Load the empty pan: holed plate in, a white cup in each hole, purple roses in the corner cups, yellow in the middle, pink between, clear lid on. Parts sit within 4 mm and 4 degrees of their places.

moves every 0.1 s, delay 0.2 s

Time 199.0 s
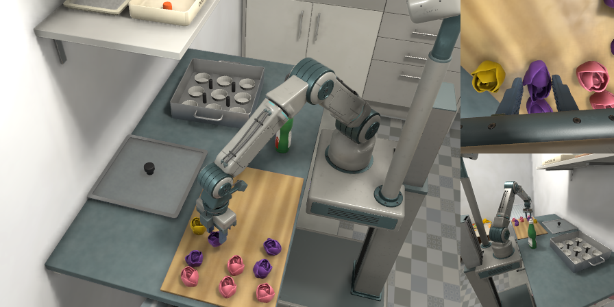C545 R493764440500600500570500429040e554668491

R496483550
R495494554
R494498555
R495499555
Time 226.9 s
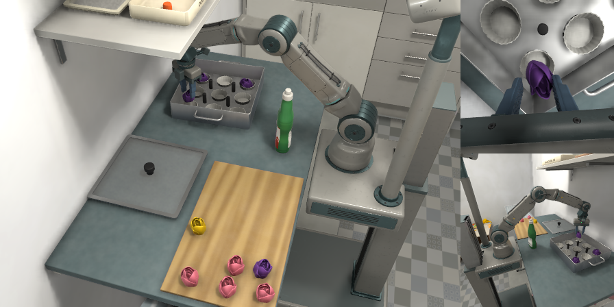C545 R462762596500600500570500429040e537675558

R501513500
R501506500500500500516
R500502500
hold
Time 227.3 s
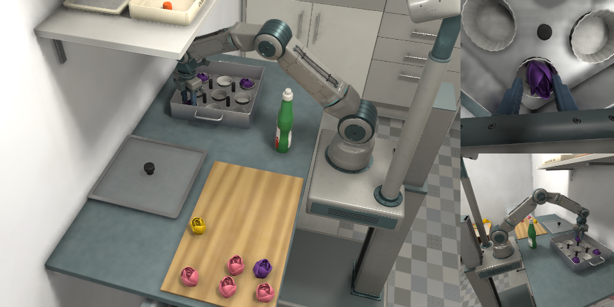C545 R462773596500600500570500429040e534678558

hold
R500496500
R500482500
R501467498
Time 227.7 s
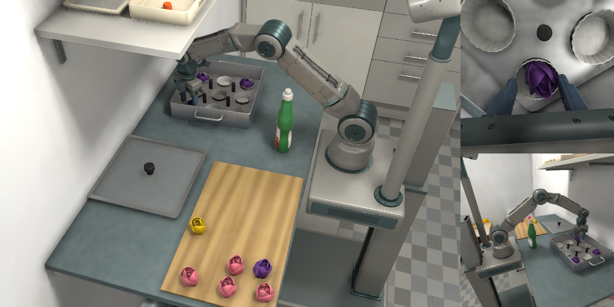C545 R462773596500600500570500429056e534679558

R505461486
R510465473
R514479459
R518492450500500500503
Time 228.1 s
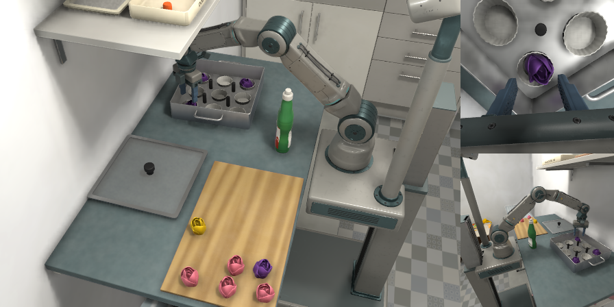C545 R463762594499600500570501429056e538674556

R519499446
R519500445
R519500446
R519500446
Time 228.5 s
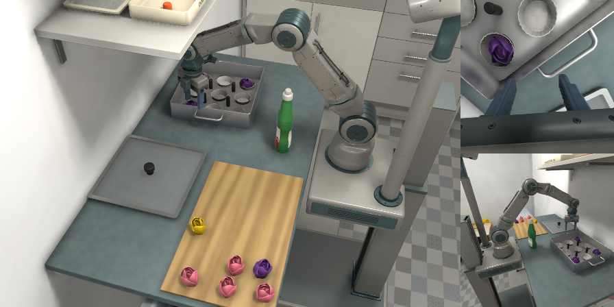C545 R470756574499600501570501429059e547663546

R519500446499500499500
R518500446
R518501446
R519500446
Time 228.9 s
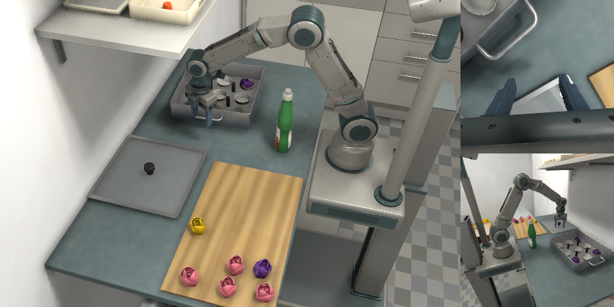C545 R478756551499600500570501429059e555656536

R519500446
R519500446e514493480
R518500446
R518500445
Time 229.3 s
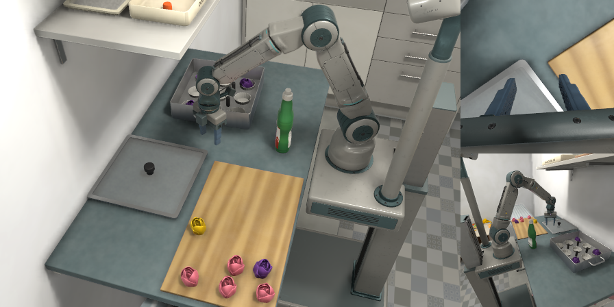C545 R486756528500600500570500429059e562652529

R519500446
R519500446
R519500446
R518500446
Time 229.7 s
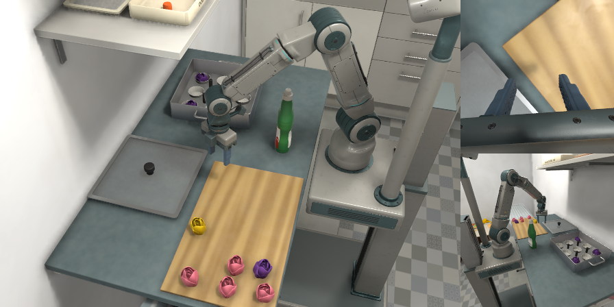C545 R494756504500600500570500429059e567650521

R518500446
R519501446
R519502446
R518502446
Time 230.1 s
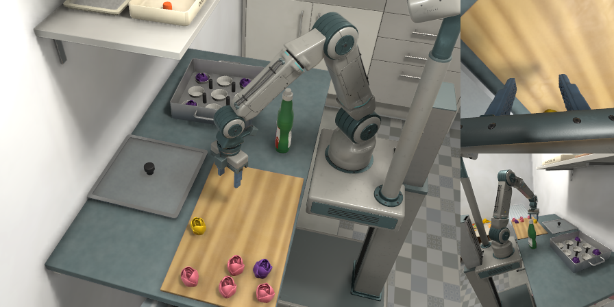C545 R503756481500600501570500429059e569650514

R518503446
R519504446
R519506446
R519508446
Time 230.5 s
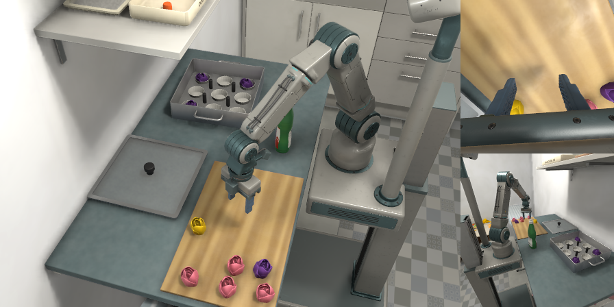C545 R511758458500600501570500429059e569653506

R518511447
R518512448e500516469
R516511453
R514508461
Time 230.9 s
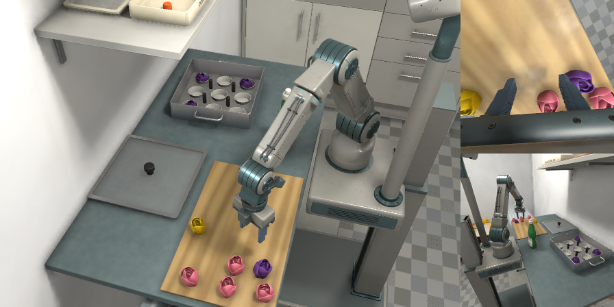C545 R519761435500600501570500429059e568658494

R508505478
hold
R499499501499500501500
R499499501
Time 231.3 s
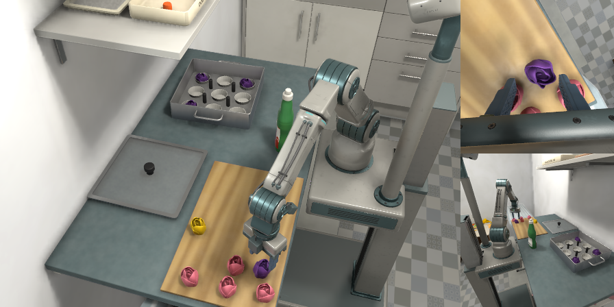C545 R525765419500600501570500429059e568664484

hold
R500501500500500499497
R499507499500500499496
R498514497
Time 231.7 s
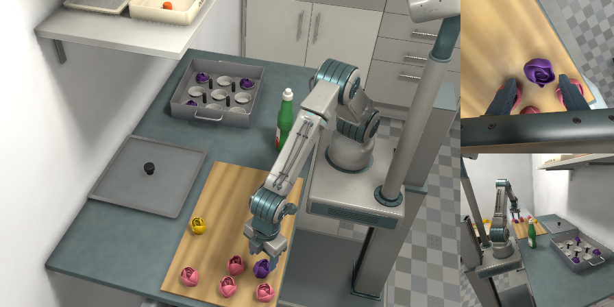C545 R525765419499600500570501429059e568663484

R499515497500500500497
R500513498
R500508500500500500497
R500505500
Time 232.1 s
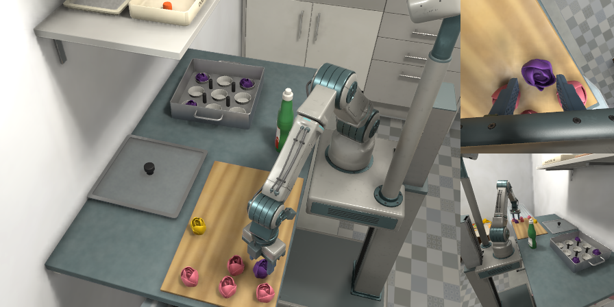C545 R524769418500600500570500429052e566666482

R500504500500500500497
hold
hold
hold
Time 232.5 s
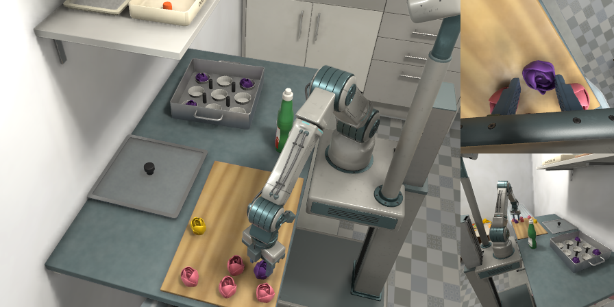C545 R524771418500600500570500429047e566667481

hold
hold
hold
R500501500500500500497
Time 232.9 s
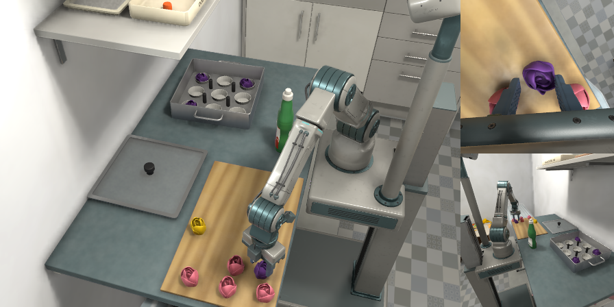C545 R524772418500600500570500429047e565667481

R500501500500500500509
hold
hold
R500501501499500500497
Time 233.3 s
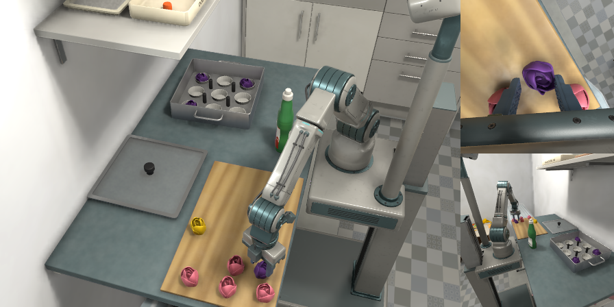C545 R524772418500600501570500429046e566667481

R500501501499500500496
R500501501500500500509
R499501500500500500497
hold
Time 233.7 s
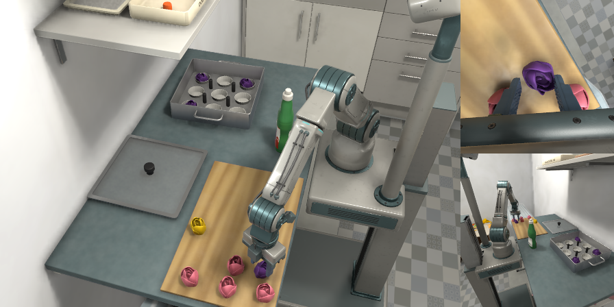C545 R524772418500600500570500429044e566667481

R500499500500500500500
R500497500
R500485501
R500471503500500500497
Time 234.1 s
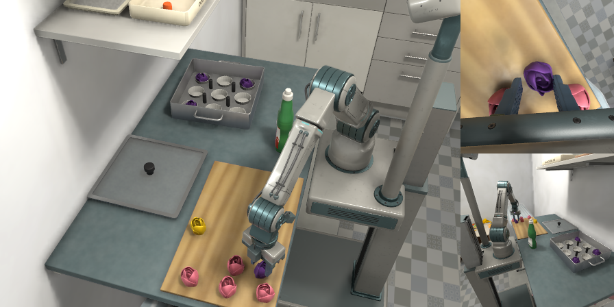C545 R524772418500600500570500429042e565667481

R498460513500500500509
R495459524500500500497
R491470538
R489484548
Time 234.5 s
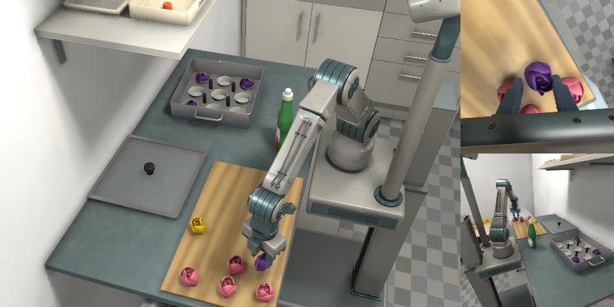C545 R524762420500600500570500429041e568662486

R488494553
R488498554
R488500555
R489500555
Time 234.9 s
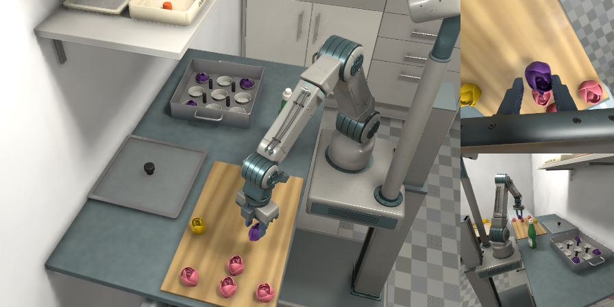C545 R519753439500600500570500429038e571654499

R490500555
R491500555
R491500555
R492500555
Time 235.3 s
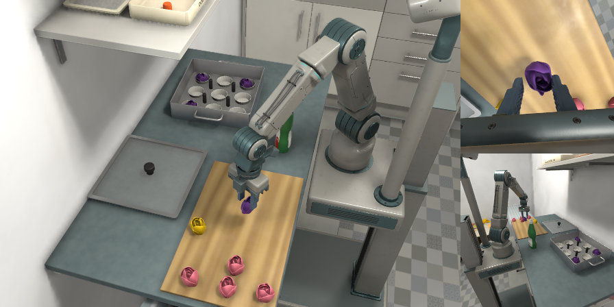C545 R514753462500600500570500429038e574650510

R493499555
R494499555
R494500556
R494500556
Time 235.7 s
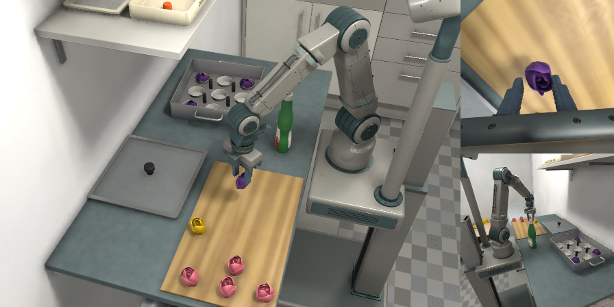C545 R511753485500600499570500429038e578647519

R495500555
R497500555
R498500556
R498499556501500500500
